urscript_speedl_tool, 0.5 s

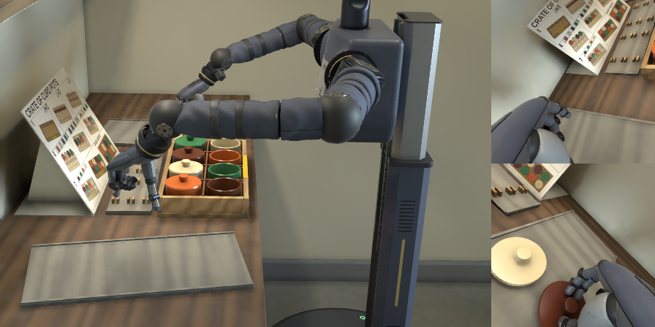R -166 725 2204, 0 100 0, -98 0 -19, 30, tips 15 24 125, 24 69 125, 6 70 125, -10 40 66, -22 39 60. L -213 611 1337, 0 100 0, 83 0 -56, 66, tips 15 9 124, 15 -102 125, 6 -44 74, -10 -40 66, -21 -39 60. Base. Camera 762, 1 37 93, 100 -2 0

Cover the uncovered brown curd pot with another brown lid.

speedl(in_tool([0.000, 0.000, 0.000, 0.00, 0.00, 0.00]), a=5) # right
rq_move(221) # right
set_thumb([0.000, 0.021, 0.000]) # right
set_index([0.000, -0.019, 0.000]) # right
set_middle([0.000, -0.015, 0.000]) # right
set_ring([0.000, 0.000, 0.000]) # right
set_little([0.000, 0.000, 0.000]) # right
speedl(in_tool([0.000, 0.000, 0.000, 0.00, 0.00, 0.00]), a=5) # left
rq_move(78) # left
set_thumb([0.000, 0.000, 0.000]) # left
set_index([0.000, 0.000, 0.000]) # left
set_middle([0.000, 0.000, 0.000]) # left
set_ring([0.000, 0.000, 0.000]) # left
set_little([0.000, 0.000, 0.000]) # left
set_base([0.000, 0.000, 0.000])
